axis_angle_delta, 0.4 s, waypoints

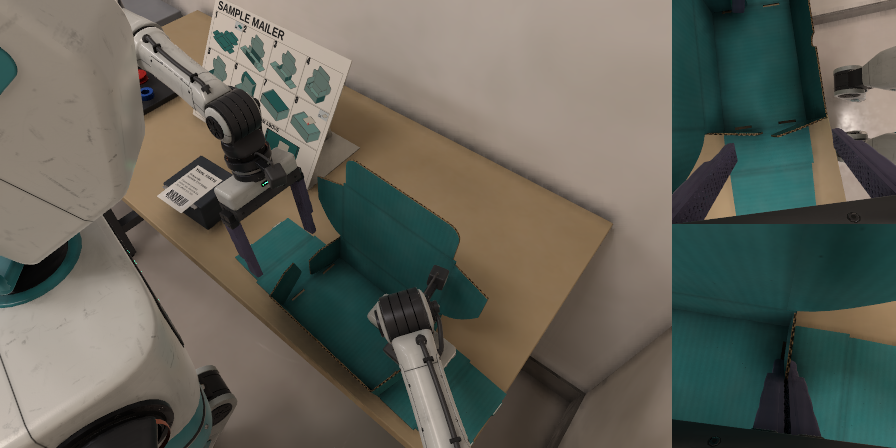R 457 -195 18, 30 5 -95, 13 -99 -1, 2. L 366 66 127, 4 -25 -97, -99 -13 -1, 116. Base. Camera 144 -365 790, 39 49 -78, 78 -62 0

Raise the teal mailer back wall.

right position: 0.0 -0.1 -1.1; rotation: 0.81 0.59 -0.03 3.7; gripper: 0.0
left position: -2.8 10.4 -1.9; rotation: -0.95 0.25 -0.17 7.5
base: 0.0 0.0 0.0
